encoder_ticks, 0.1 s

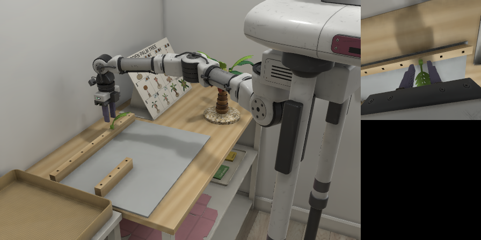R joints 21 91 -97 48 -84 86 11, 923 33 96, -1 0 -100, 26 -96 0, 32. Torso joints 659. Base. Camera -159 865 774, 57 -68 -46, -76 -64 -1
2286,3088,942,2594,1091,3029,2179,32,659,0,0,2048

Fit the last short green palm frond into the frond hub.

2292,3083,939,2604,1089,3023,2184,32,659,0,0,2048
